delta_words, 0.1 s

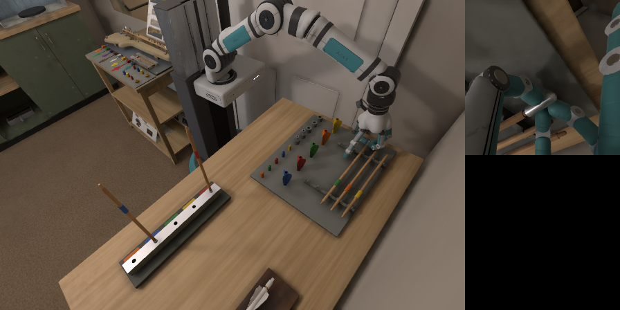R 426 696 591, 8 99 -12, 71 -14 -69, 11, tips 0 -13 132, 102 -33 139, 9 11 132, -7 11 132, -101 -33 138. Base. Camera 718, -9 76 64, 99 11 0

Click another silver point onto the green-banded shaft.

R down 1 close 2t500502499i505499496m500499500r500498499l500500500 B500500500
